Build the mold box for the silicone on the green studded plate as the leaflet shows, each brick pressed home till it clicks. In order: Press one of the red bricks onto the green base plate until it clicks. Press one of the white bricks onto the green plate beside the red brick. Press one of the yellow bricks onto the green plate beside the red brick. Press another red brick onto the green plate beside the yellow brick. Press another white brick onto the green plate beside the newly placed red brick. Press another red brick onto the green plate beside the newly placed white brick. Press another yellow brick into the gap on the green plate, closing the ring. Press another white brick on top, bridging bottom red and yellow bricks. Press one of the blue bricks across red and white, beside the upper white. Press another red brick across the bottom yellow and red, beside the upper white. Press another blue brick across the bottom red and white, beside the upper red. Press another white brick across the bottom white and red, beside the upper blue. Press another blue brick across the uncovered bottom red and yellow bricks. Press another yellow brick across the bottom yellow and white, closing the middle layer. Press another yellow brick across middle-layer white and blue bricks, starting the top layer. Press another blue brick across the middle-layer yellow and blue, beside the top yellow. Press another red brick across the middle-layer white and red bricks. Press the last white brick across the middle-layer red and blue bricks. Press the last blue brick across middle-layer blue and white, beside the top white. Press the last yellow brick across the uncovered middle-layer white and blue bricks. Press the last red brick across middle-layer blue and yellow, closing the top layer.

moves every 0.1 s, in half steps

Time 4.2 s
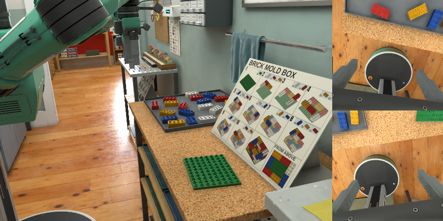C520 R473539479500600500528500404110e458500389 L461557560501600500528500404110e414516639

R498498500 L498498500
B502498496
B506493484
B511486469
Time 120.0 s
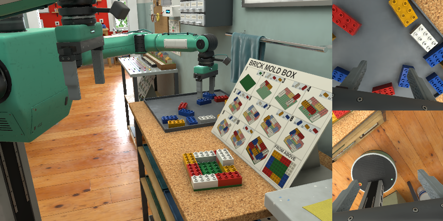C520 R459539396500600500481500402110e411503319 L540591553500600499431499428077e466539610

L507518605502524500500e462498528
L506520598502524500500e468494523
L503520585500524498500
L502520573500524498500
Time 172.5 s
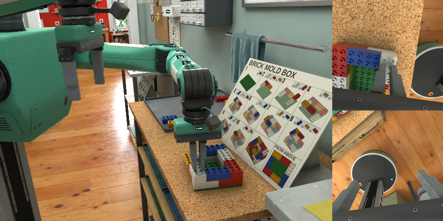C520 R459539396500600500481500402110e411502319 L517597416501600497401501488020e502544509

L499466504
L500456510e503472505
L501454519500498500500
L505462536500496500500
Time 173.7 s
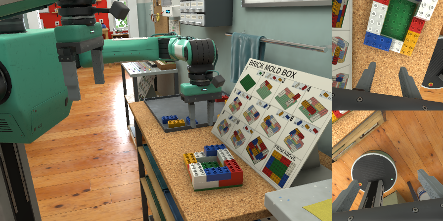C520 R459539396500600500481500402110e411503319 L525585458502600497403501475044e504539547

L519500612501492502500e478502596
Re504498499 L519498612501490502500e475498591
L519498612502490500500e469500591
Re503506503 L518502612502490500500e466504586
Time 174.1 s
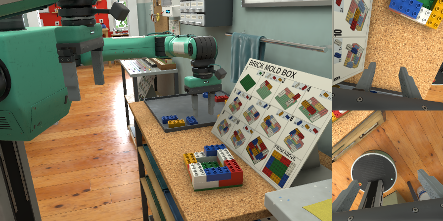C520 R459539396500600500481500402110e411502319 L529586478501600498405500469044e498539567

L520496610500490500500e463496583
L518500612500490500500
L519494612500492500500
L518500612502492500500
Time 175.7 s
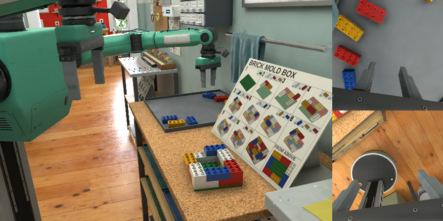C520 R459539396500600500481500402110e411502319 L546587575501600499417500444044e462538613

L517520605502490500500e487504509
L516526601502490500500e488506507
L516530595502490499500e493506504
L515530582500490498500
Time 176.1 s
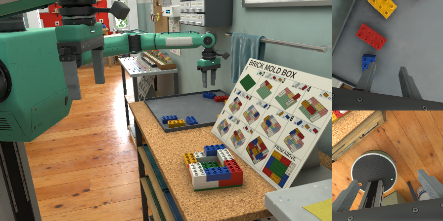C520 R459539396500600500481500402110e411502319 L550593596500600500421500438044e459539616

L512530569500492500500
L507528553502492500500
L507522539502492499500
L504516526502494499500
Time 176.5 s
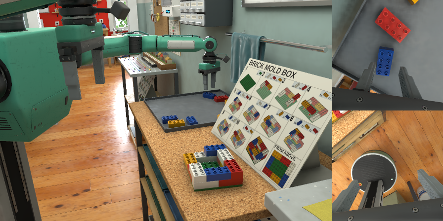C520 R459539396500600500481500402110e411502319 L552599607500600500425500434044e459541615

L500510515
L499504504500498500500
hold
L498496500
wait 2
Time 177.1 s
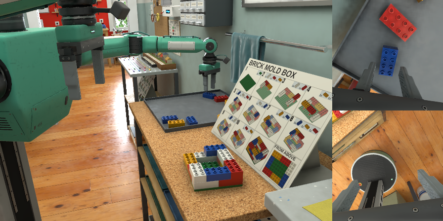C520 R459539396500600500481500402110e411502319 L552600608500600500426500433044e459541615

hold
L499496496
hold
L499496496
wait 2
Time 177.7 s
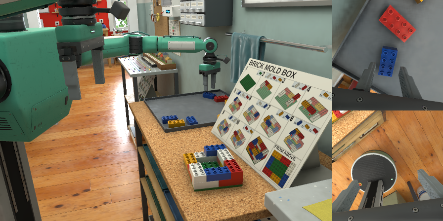C520 R459539396500600500481500402110e411502319 L552600608500600500426500433044e459541615

hold
L496510499
L496522501
L496530501
L496528499
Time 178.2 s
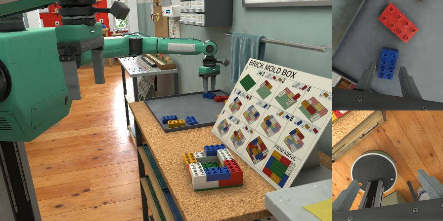C520 R459539396500600500481500402110e411502319 L552603608500600500426500433044e459542615

L498522500
L498516500
hold
hold
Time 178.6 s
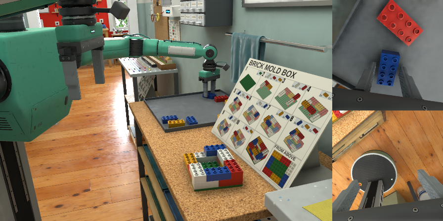C520 R459539396500600500481500402110e411502319 L552608608500600500426500433044e460544615

hold
L496496499500500498460
L498498500500500498460
L498498500500500500467
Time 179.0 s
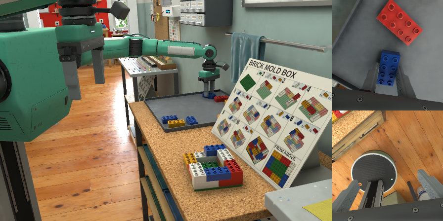C520 R459539396500600500481500402110e411502319 L552608608500600500426500433031e459544615

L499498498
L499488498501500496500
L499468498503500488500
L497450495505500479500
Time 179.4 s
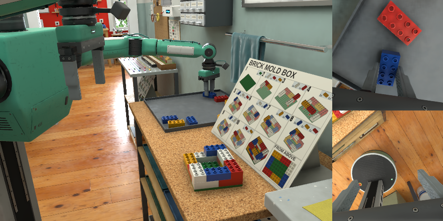C520 R459539396500600500481500402110e411502319 L552607608502600501426502433031e457543616

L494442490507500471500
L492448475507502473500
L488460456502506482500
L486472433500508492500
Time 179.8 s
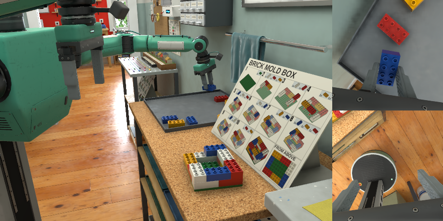C520 R459539396500600500481500402110e411502319 L551596603521598505427519435032e449540621

L482480415500508500500e507492498
L477486403499510504500
L475490395499512504500
L474496390499510504500
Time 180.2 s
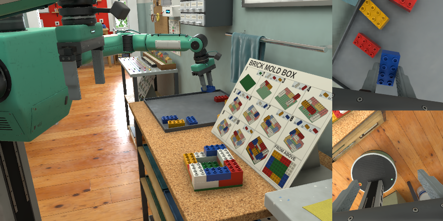C520 R459539396500600500481500402110e411502319 L547593583521598504422519440031e451539620

L476496391499510504500
L476494391499510506500
L473494392499510506500e546498472
L473494392499510504500
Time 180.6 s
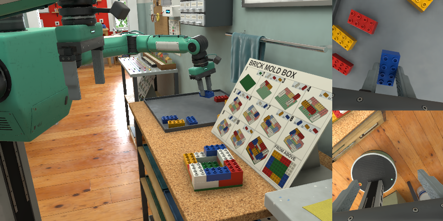C520 R459539396500600500481500402110e411502319 L542592560518598502418516445031e458540616

L476494391499510504500
L476494391499510504500
L476494391499510504500
L474494390499512504500e558502450
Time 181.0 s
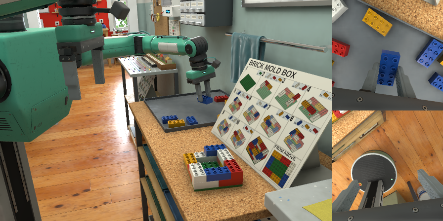C520 R459539396500600500481500402110e411502319 L537591538515599500414514451031e469541608

L473494392501512504500e559500447
L475494393501510504500e560496441
L476496391499510504500
L475494393499510504500
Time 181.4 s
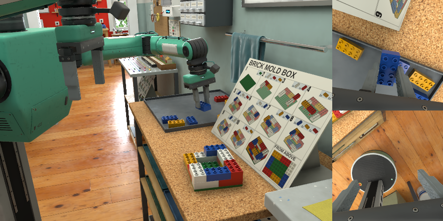C520 R459539396500600500481500402110e411502319 L533591515512599500410511458031e481541596

L473494392499510504500
L473496392499510504500
L475496393501510504500e552498416
L477496393501510504500
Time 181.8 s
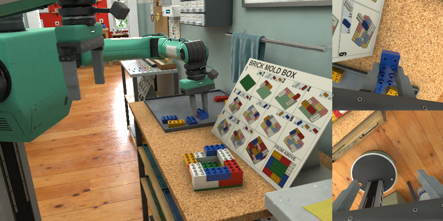C520 R459539396500600500481500402110e411502319 L527590492509600499407508465031e492541580

L475496393500510502500
L475498393500510502500
L475496395499510504500
L475498395501510504500e530498398
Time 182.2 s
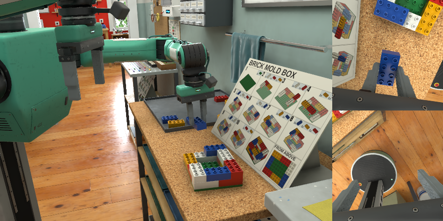C520 R459539396500600500481500402110e411502319 L523590469506600499404506472031e501542560

L475498393501510504500e524498395
L476498397500510502500e518496403
L478500408500510502500
L482502423500510502500
